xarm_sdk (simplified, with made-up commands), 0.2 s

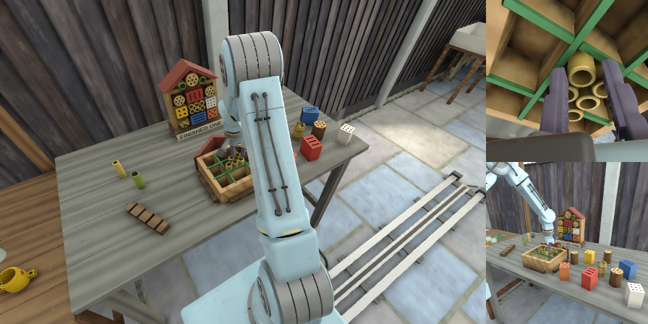R 548 -154 94, 2 0 -100, -70 -71 -1, 28. Base. Camera 7 143 716, 57 -35 -74, -53 -85 0
arm.set_servo_cartesian([548.3, -153.9, 93.7, -179.3, -0.9, -44.8])
arm.set_gripper_position(325)
base.move(0.0, 0.0, 0.0)

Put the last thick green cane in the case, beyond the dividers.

arm.set_servo_cartesian([548.4, -153.8, 93.1, -179.3, -0.9, -44.8])
arm.set_gripper_position(441)
